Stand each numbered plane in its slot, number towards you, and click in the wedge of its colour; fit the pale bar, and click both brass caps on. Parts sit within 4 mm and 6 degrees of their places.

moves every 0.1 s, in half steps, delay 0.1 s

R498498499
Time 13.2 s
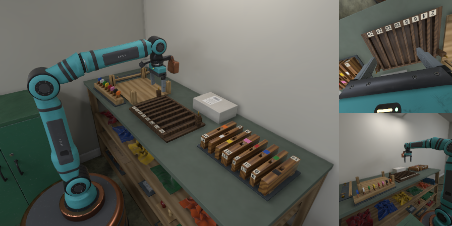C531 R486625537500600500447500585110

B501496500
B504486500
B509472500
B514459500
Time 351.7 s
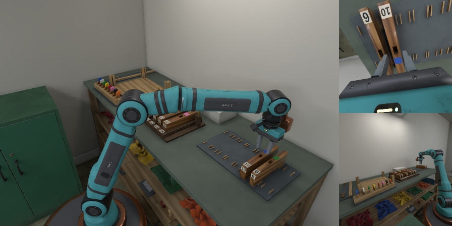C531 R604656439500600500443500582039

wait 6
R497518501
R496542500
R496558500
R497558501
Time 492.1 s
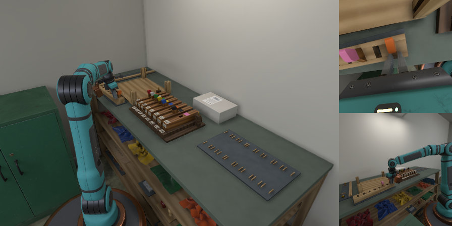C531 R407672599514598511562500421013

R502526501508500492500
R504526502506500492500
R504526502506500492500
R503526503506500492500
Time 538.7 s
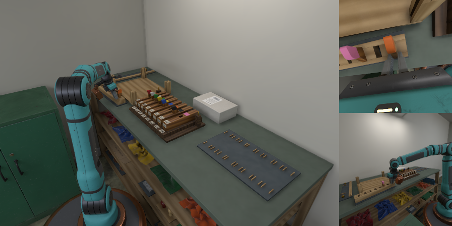C531 R408672598521596517562500422014

R503526503508500492500
R503526503508500492500
R503526503508500492500
R503526503508500492500
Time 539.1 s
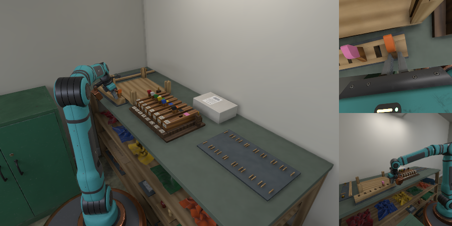C531 R408671598525595520563500422014

R503524503508500492500
R503524503508500492500
R503524503506500492500
R503524503506500492500
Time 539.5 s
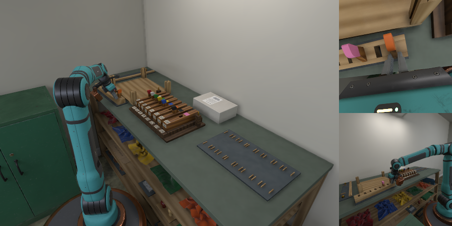C531 R408671598529593523563500422014

hold
hold
hold
R502510501492502509510
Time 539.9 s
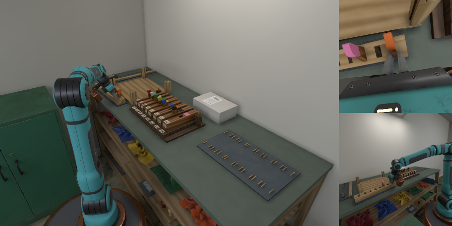C531 R408671598532591525563500422013

R500498500482502523507
R500496500475500533500
R500496500474500537500
R501496498474500537500
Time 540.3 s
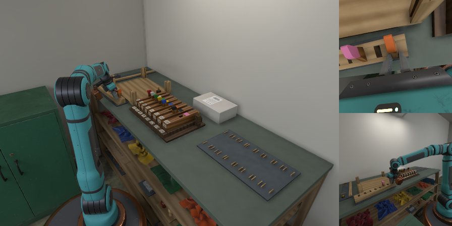C531 R408671599522596517562500422020

R499496497472500534500
R499498497482500523500
R499498497491500511500
hold
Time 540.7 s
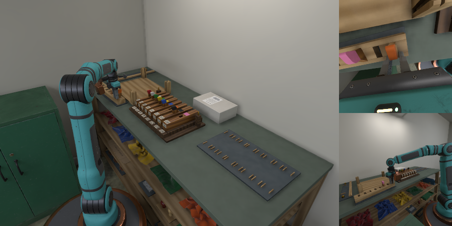C531 R408671599502600501562500422020

hold
R499496497
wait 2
R501516498
R501532498
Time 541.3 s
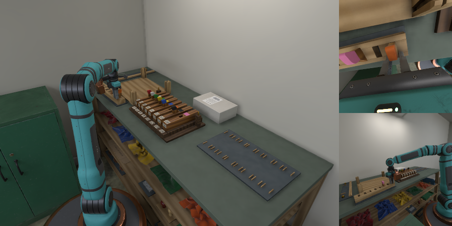C531 R408671599500600500562500422020

R503532499501500498500
R503530499502500494480
R503530499505500493500
R503530499505500493500
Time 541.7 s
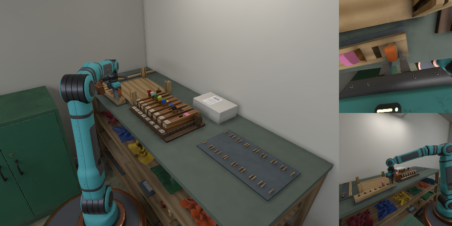C531 R408672599502600501562500422016

R500530500506500492500
R502528501506500492500
R502528501508500491500
R502528501508500491500
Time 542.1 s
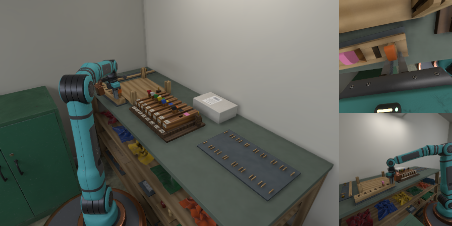C531 R408672599504600504562500422014

R502528501508500491500
R502528501507500490500
R502528501507500490500
R502528501507500490500
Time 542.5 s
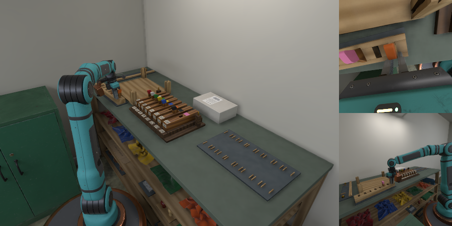C531 R408672599508599507562500422014

R502528501507500490500
R502528501507500490500
R502528501506500492500
R504528502506500492500
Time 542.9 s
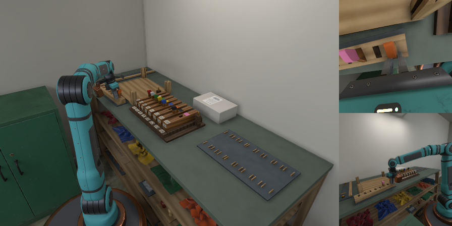C531 R408672599512599510562500422014

R504528502506500492500
R504528502506500492500
R504528502507500490500
R504528502507500490500
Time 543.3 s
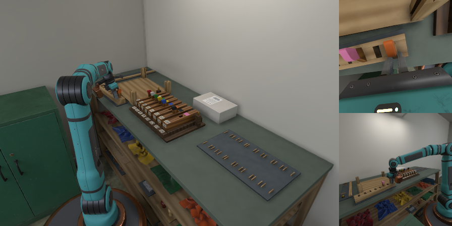C531 R408672598516598513562500422014

R504528502507500490500
R504528502506500492500
R504528502506500492500
R504528502506500492500
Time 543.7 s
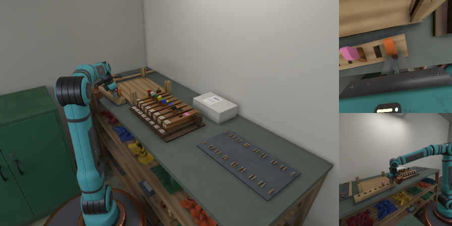C531 R408672598520596517562500422014

R504528502506500492500
R504526502506500492500
R504526502506500492500
R506526502506498492500
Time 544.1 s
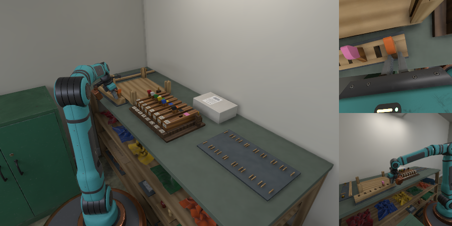C531 R408672598524595520562501422014

R506526502506498492500
R506526502506498492500
R506526502506500492500
R506526502506500492500
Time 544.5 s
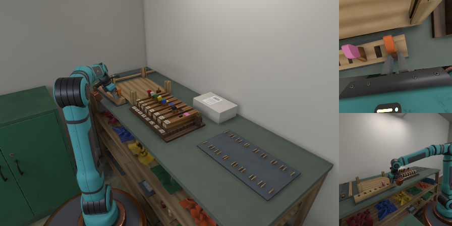C531 R408671598528593523562501422014

R506526502506500492500
R506526502506500492500
hold
hold
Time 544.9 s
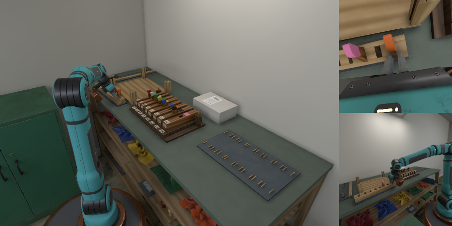C531 R408671598531591526562501422014

hold
R504512502491500511510
R502500501480500522507
R503498499473500532500
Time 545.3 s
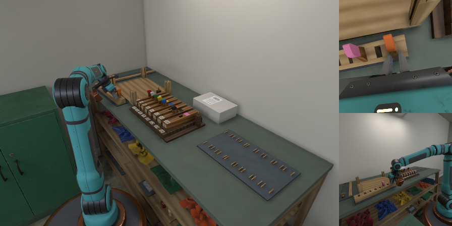C531 R408671599529593523562501422023

R501498498472500536500
R500498496474500537500
R499496497474500535500
R499496497482498523500
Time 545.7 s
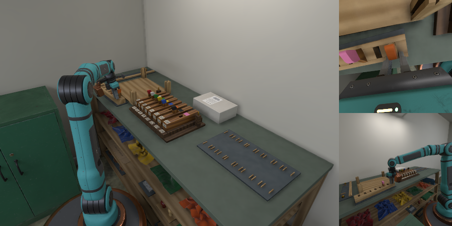C531 R409672599508599507562500422020

R499496497
R497498497497500503500
hold
hold
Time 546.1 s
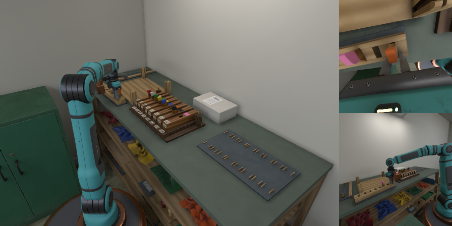C531 R408672599501600500562500422020

hold
R501516498
R499532497
R499530497503500497500
R499530497504500495480
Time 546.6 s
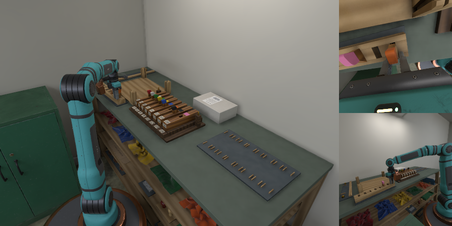C531 R408672599500600500562500422020

R501530498505500493500
R500530500505500493500
R500530500505502493500
R501530498507502494500
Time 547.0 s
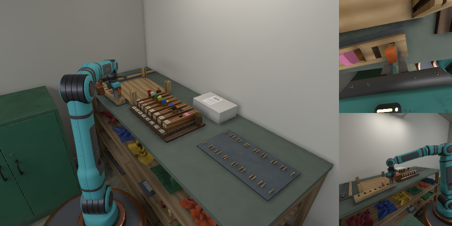C531 R408672599503600502563500422014

R501530498508502492500
R501530498508502492500
R500530500507502490500
R500530500507502490500
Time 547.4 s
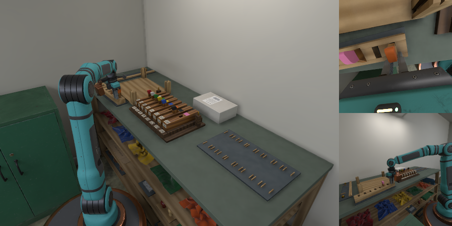C531 R408672599506600505563500422014

R500528500508502491500
R500528500508502491500
R500528500508502491500
R502528501508502491500
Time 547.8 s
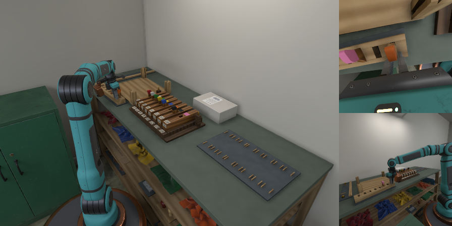C531 R408672599510599508563500422014

R502528501508502491500
R502528501508502491500
R502528501508502491500
R502528501508502492500
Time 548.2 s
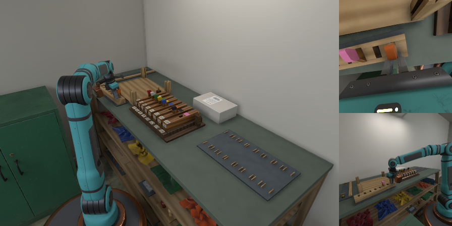C531 R408672599514598511562500422014

R502528501506502492500
R502528501506500492500
R502528501506500492500
R502528501506502492500
